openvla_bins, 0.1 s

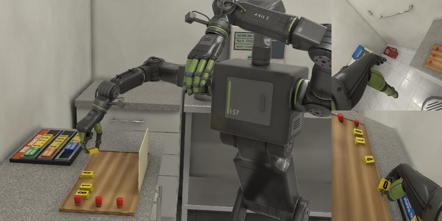R -274 138 1717, 3 95 30, -75 22 -63, 19, tips 15 23 124, 15 68 125, 7 45 63, -10 42 56, -22 41 51. L 87 -67 1250, -3 96 27, 56 -21 80, 96, tips 15 12 123, 21 -106 124, 4 -106 125, -13 -107 122, -28 -104 102. Base. Camera 671, 3 -96 -27

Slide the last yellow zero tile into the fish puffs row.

123 122 148 128 140 131 10 128 128 128 128 128 128 128 128 128 128 128 128 128 128 128 128 128 128 128 128 128 255 128 128 128 128 128 128 128 128 128 128 128 128 128 128 128 128 128 128
